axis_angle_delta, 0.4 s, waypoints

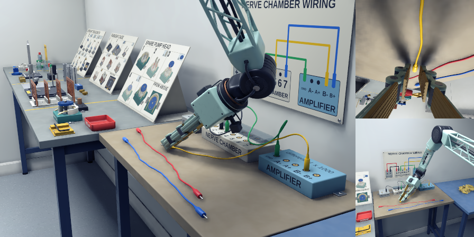R 807 338 28, -38 67 -63, -87 -49 0, 22. Camera 365 -687 405, 40 88 -27, 91 -41 -1

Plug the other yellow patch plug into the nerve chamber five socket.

position: 0.0 0.0 0.0; gripper: 0.0
